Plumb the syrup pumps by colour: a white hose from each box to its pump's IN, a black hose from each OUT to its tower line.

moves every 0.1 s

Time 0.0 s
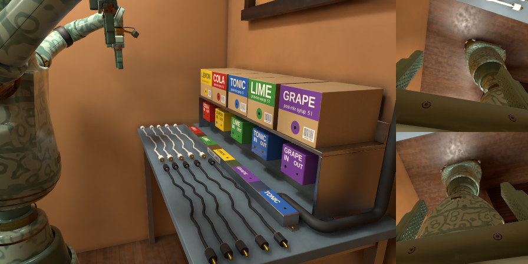C517 R437498456500600499534499406110e448465387 L414521560500600500534500406110e347487580

hold
R499497499 L499497499
R498491499e496490498 L499491499e498491499
R498484499e493480498 L499483500e497483498
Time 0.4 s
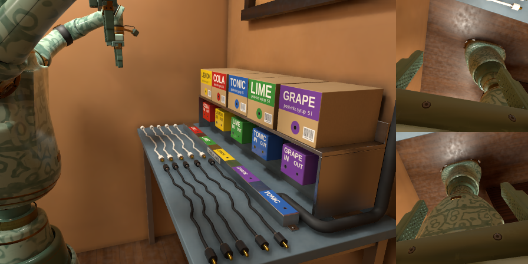C517 R436495455500600499534499406110e447463387 L414518559500600500534500406110e347485580

R498477499e491474498 L498477500e497477497
R499473500500500499500e490473499 L498473499e498474496
R500474500e491475499 L499474499e498475496
R500479500e494478498 L500479500e498478498
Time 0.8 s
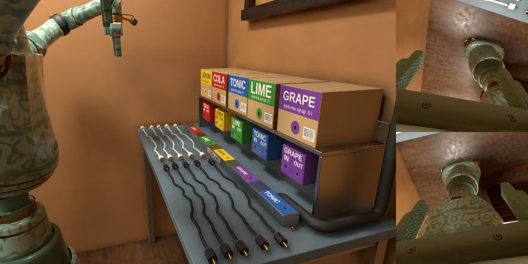C517 R436484455501600499534499406110e443452387 L413507559500600500534500406110e346474578

R500481500e495479498 L500481500e498479498
R500479500e495479499 L500479500e499478498
R500479499e495479499 L500479500e499478498
R500480500e496479499 L500480500e499478498
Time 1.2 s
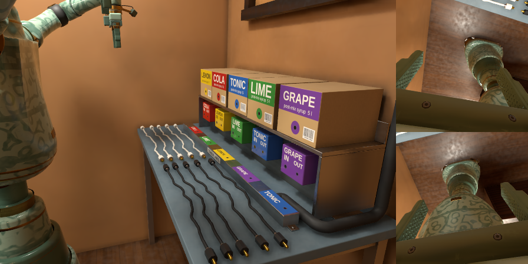C517 R436476455501600499534499406110e440442386 L413498559500600500534500406110e346465577

R500481500e496479499 L500481500e499478498
R500483500e497480499 L501482500e499479499
R501488500e499484499 L501488500e499483500
R501495500500500501500e500492499
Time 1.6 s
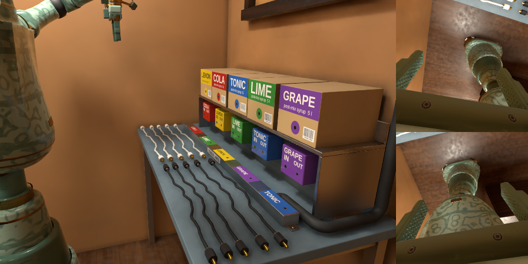C517 R436469455501600499534499406110e439434386 L414492559500600500534500406110e345456577

hold
hold
hold
L499498499
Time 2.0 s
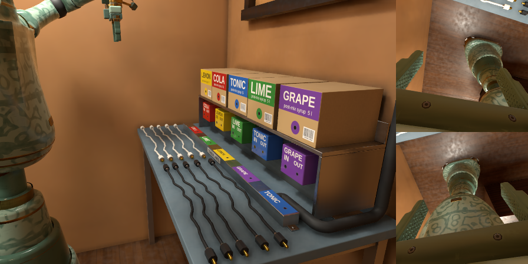C517 R437470456500600499534499406110e439433386 L414493560500600500534500406110e345456577

hold
R499500500501500500500
R500501503502499500500
R500501505503497501500
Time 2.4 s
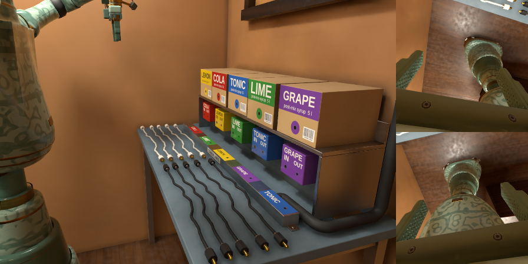C517 R437470456499600501535501407110e440434386 L414492559500600500534500406110e345456577

R499502507505496502500
R497503510507496503500
R497504514509496504500
R497504517511496505500
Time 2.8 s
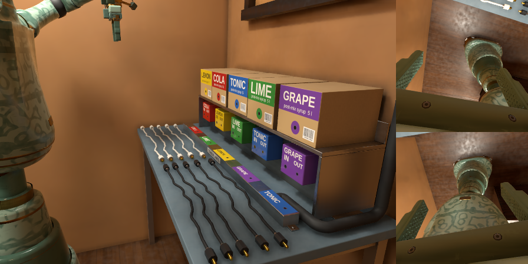C517 R436471461495599510540511409110e443438386 L414492559500600500534500406110e345456577

R496505520513497507500
R494506523514500508500
R491506527514503509500
R489506530514505512500e513523505
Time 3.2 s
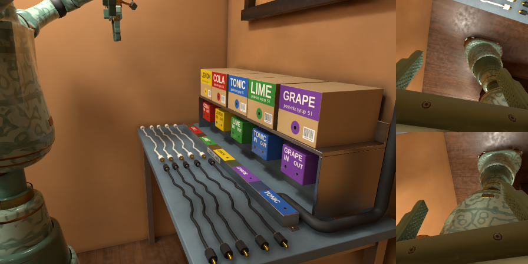C517 R433474472482593532537536414110e449447387 L414492559500600500534500406110e345456577

R486506533514508515500e512523506
R484504534514510518500e512526508
R481502535514512521500e512529509
R479498536513513526500e511531510
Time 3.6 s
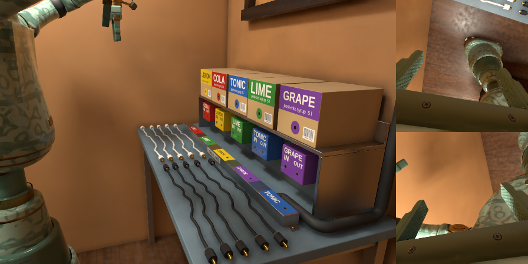C517 R425476488464577553509560420110e454458390 L414492559500600500534500406110e345456577

R477493535513514531500
R478487533512515535500
R480480531511515539500
R484474527511513543500e505540509
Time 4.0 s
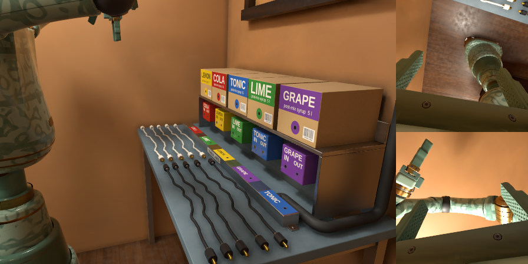C517 R417471500448547571465564432110e458474395 L414492559500600500534500406110e345456577

R489468522510512548500
R498464516509511553500
R509461511508509557500
R520460505508506561500
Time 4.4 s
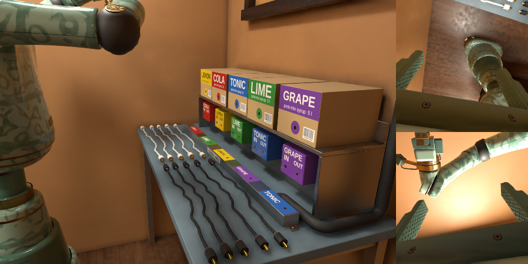C517 R416455508445493583418524448110e458492398 L414492559500600500534500406110e345456577

R531464498509503562500
R543470492511502563500
R554482486514502560500
R559498482516505553500e478555506
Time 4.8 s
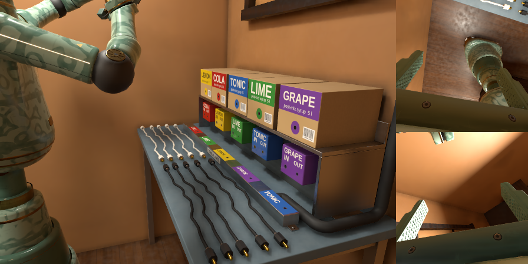C517 R437443504485440579430450449110e453513400 L414492559500600500534500406110e345456577

R559516480517512542500e476549502
R553529475518520532500e473547500
R544538469516526524500e469545500
R535543463514530519500e466543499
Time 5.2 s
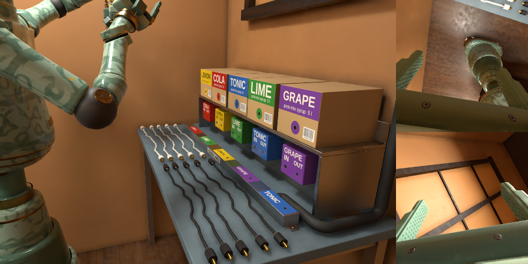C517 R459456493537428558442433454110e443533400 L414492559500600500534500406110e345456577

R526546456514532516500e464539498
R518548449513532515500e462537497
R509550444513531515500e460534496
R507564444513526521500e457532491
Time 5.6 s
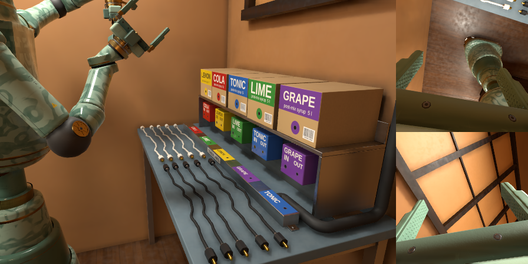C517 R467478471573434520442426467110e427548397 L414492559500600500534500406110e345456577

R512588456516512531500e457527483
R518608477520495539500e463520477
R519614493524486543500e473513475
R514611496527487543500e479508477
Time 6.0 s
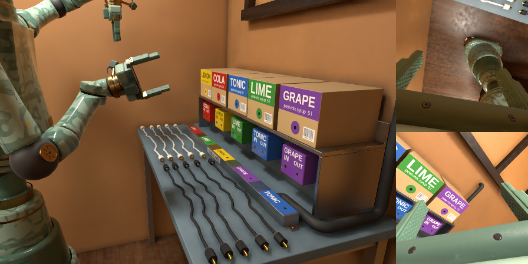C517 R475523462597480514492419441110e412557387 L414492559500600500534500406110e345456577

R506599489529496541500e481506482
R501585477531506539500e481505489
R499566468531516535500e481506496
R497551462529523530500e480506503
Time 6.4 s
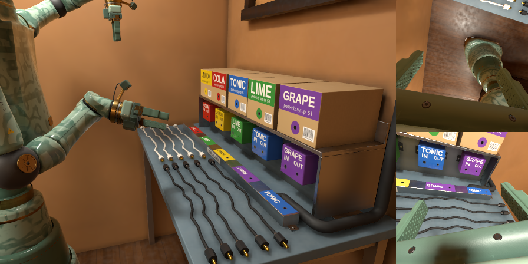C517 R475557451596529505517458411110e404559381 L414492559500600500534500406110e345456577

R494539459526528525500e480507508
R491532458523531522500e480506511
R488528461519530519500e481505512
R484526464516528517500e482504511
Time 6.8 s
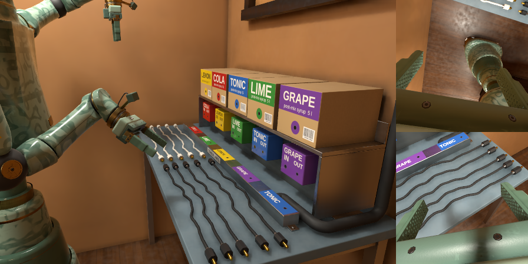C517 R471571434578560481483491402110e395562384 L414492559500600500534500406110e345456577

R482522467514526515500e483504510
R482518471512524513500e485503510
R481517475509522511500e486502509
R482515479507519510500e488501508
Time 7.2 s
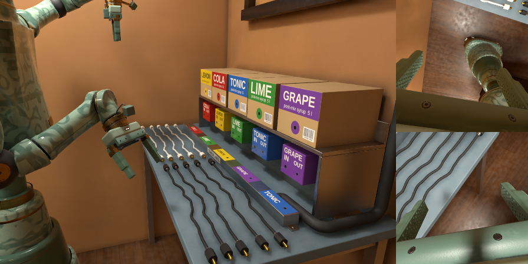C517 R464579423559575471455500411110e388563387 L414492559500600500534500406110e345456577

R484512482506516508500e489501507
R486509484504514506500e491501505
R488507488503511505500e493500505
R491505491502508504500e495500504
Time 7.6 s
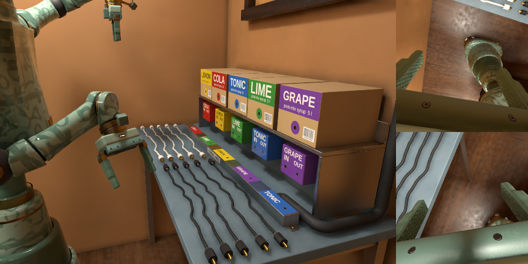C517 R458584416543584465436501423110e384563389 L414492559500600500534500406110e345456577

R494503493501506503500e496500503
R497502496e498500502
Re499500501
R499500500500500500500
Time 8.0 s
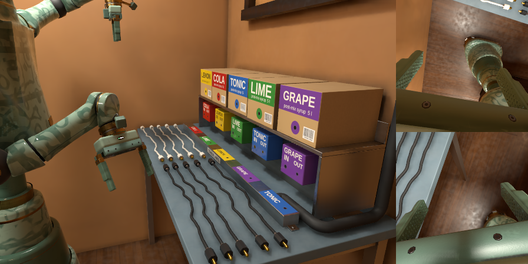C517 R457584415540585464433500426110e383563390 L414492559500600500534500406110e345456577

hold
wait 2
L501500500
L502502500502500500500
L504504501504501501500
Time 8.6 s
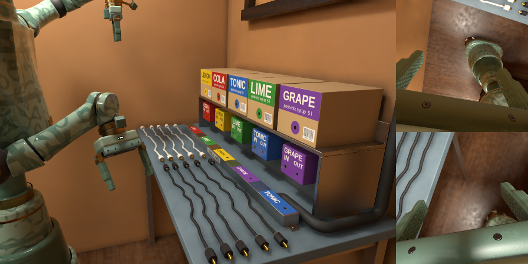C517 R456584415540585464433500426110e383563390 L414493560500600501534501406110e346456577

L507506501505501501500e510502500
L511509501507502501500e514504500
L513512501508502500500e516506500
L516514500510503500500e519506499
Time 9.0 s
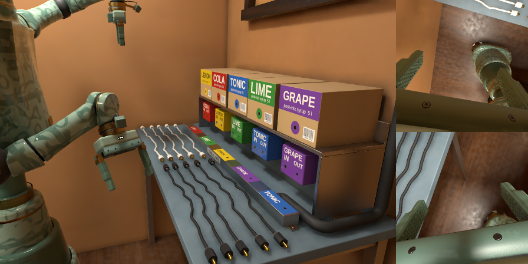C517 R456584415540585464433500426110e383563390 L418496560499600509532509406110e351457577

L519516499511504500500e523507498
L522518497511505499500e525511498
L524520495511505498500e527516498
L527522491511506497500e528518497
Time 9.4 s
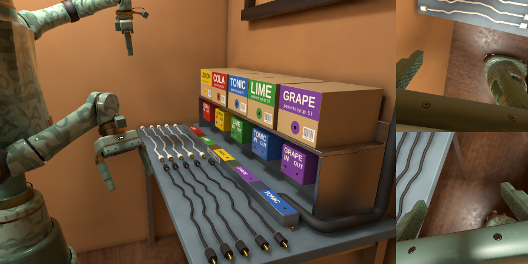C517 R456584415540585464433500426110e383563390 L426503559501597525526524406110e362461576

L529525487510507495500e529523496
L531527483509508494500e530530495
L531529478508508492500e531534493
L531530474506507490500e528539491
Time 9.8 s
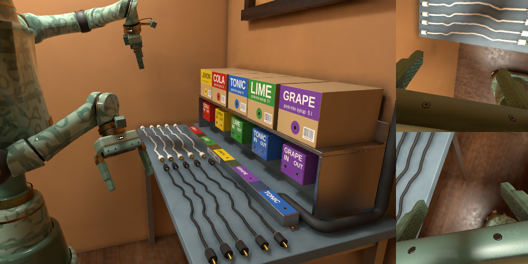C517 R456584415540585464433500426110e383564390 L441516552512591539518537409110e376473573

L529531469503506489500e526544489
L527532465501505488500e524549486
L525531462499504487500e519554484
L521529462496502486500e513556481
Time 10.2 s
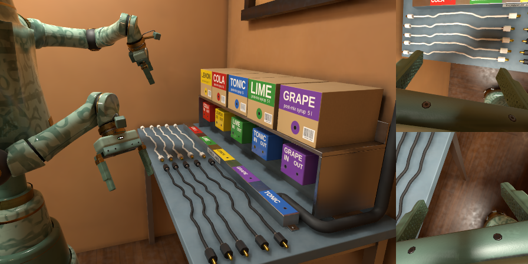C517 R456584415540585464433500426110e383564390 L453530537530587539518536408110e386493567

L516529463493499485500e507559479
L512528466492496485500e501560476
L508526471491493486500e495560473
L503524477490490487500e489558471
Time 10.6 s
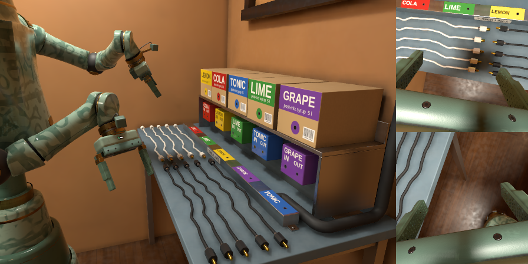C517 R456584415540585464433500426110e383563390 L459542523546583532529520406110e387519557

L497524484489486488500e483556470
L492524491489483490500e478552468
R500499500 L487526497490481492500e473548466
L483527504492479494500e470543465
